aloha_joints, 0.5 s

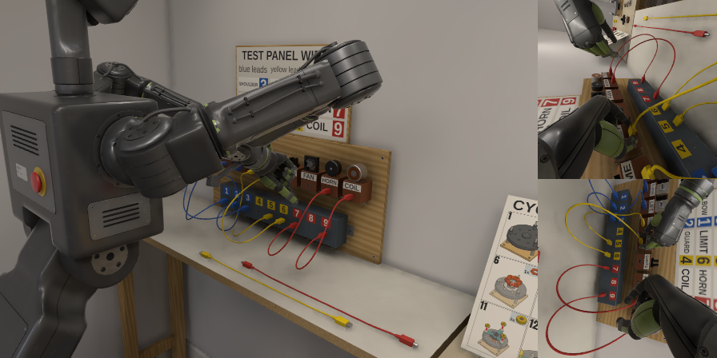R joints 118 32 -124 135 37 -76 57, 457 -132 195, 49 -50 -71, 71 71 -1, 16, tips 15 25 125, 15 69 125, 6 43 74, -10 40 66, -21 39 60. L joints 109 37 -121 102 73 -16 -25, 572 58 193, 69 -3 -72, 5 100 0, 8, tips 17 -31 123, 16 -64 126, 6 -45 63, -11 -43 56, -22 -42 51. Torso joints 410. Base. Camera -296 -762 509, 70 66 -27, 69 -73 1
[1.907, 0.638, -2.103, 1.786, 1.277, -0.283, -0.433, 0.09, 0.017, -0.031, 0.123, 0.016, -0.064, 0.126, 0.006, -0.045, 0.063, -0.011, -0.043, 0.056, -0.022, -0.042, 0.051, 2.054, 0.557, -2.171, 2.348, 0.647, -1.321, 0.991, 0.16, 0.015, 0.025, 0.125, 0.015, 0.069, 0.125, 0.006, 0.043, 0.074, -0.010, 0.040, 0.066, -0.021, 0.039, 0.060, 0.410, 0.000, 0.000, 0.000]

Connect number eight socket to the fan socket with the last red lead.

[1.937, 0.679, -2.075, 1.863, 1.237, -0.336, -0.377, 0.16, 0.016, -0.025, 0.124, 0.015, -0.069, 0.125, 0.006, -0.044, 0.072, -0.010, -0.040, 0.064, -0.022, -0.040, 0.058, 2.051, 0.554, -2.171, 2.351, 0.641, -1.323, 0.994, 0.16, 0.015, 0.025, 0.125, 0.015, 0.069, 0.126, 0.006, 0.043, 0.074, -0.010, 0.041, 0.065, -0.021, 0.039, 0.060, 0.410, 0.000, 0.000, 0.000]
